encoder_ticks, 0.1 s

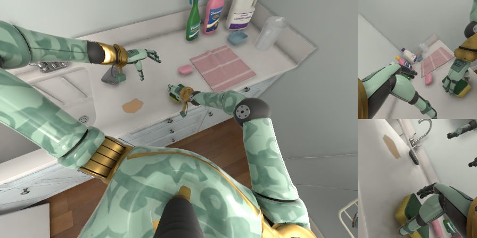R joints 104 -21 36 69 -5 9 -54, 442 169 32, 32 14 -94, 31 92 24, 80, tips 12 -7 104, 18 85 105, 3 86 105. L joints 171 34 -21 114 54 -25 -106, 418 269 196, 23 -18 -96, -88 38 -28, 81, tips 13 11 103, 18 -89 104, 3 -90 105. Torso joints 760. Camera 112 26 562, 36 14 -92, 36 -93 0
3228,1807,2458,2831,1996,2154,1439,80,12,-7,104,18,85,105,3,86,105,3989,2432,1805,3346,2662,1766,843,81,13,11,103,18,-89,104,3,-90,105,760

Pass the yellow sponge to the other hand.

3215,1805,2455,2818,1992,2153,1437,80,13,-7,104,18,85,105,3,86,105,3989,2433,1804,3345,2662,1765,843,81,13,10,103,18,-89,104,3,-89,105,760
